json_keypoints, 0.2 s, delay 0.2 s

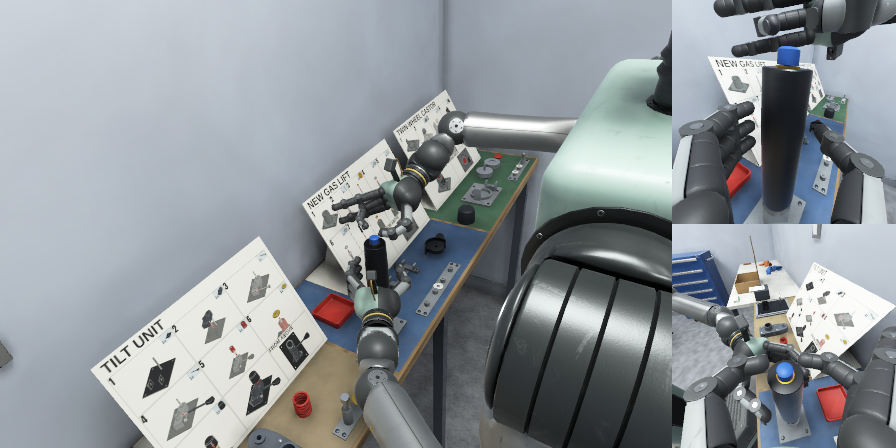R 509 -177 295, 15 93 -34, 99 -16 0, 30, tips 0 -25 128, 23 102 130, 0 23 131, -23 102 130. L 502 -177 196, 51 -86 0, -86 -51 0, 69, tips 0 45 145, 23 -42 147, 0 -42 147, -23 -42 147. Base. Camera 71 464 828, 53 -65 -54, -81 -57 -12
{"right": {"points": [490.8, -288.2, 335.8, 484.3, -172.8, 294.9, 533.3, -180.8, 294.8], "thumb": [0.0, -24.7, 128.5], "index": [23.0, 102.2, 129.6], "middle": [0.0, 22.7, 130.7], "ring": [-23.0, 102.2, 129.6]}, "left": {"points": [440.8, -73.8, 195.5, 464.1, -199.6, 195.9, 540.3, -154.3, 196.3], "thumb": [0.0, 44.8, 145.2], "index": [23.0, -41.6, 146.8], "middle": [0.0, -41.6, 146.8], "ring": [-23.0, -41.6, 146.8]}, "base": [0.0, 0.0, 0.000]}

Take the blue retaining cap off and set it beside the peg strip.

{"right": {"points": [490.1, -286.5, 333.4, 484.0, -170.8, 293.4, 532.9, -178.8, 293.6], "thumb": [0.0, -25.2, 128.9], "index": [23.0, 102.5, 129.3], "middle": [0.0, 22.3, 130.3], "ring": [-23.0, 102.5, 129.3]}, "left": {"points": [442.3, -75.8, 195.7, 466.9, -200.8, 195.8, 540.7, -156.8, 196.2], "thumb": [0.0, 43.3, 145.1], "index": [23.0, -40.5, 146.8], "middle": [0.0, -40.5, 146.8], "ring": [-23.0, -40.5, 146.8]}, "base": [0.1, -0.1, 0.000]}
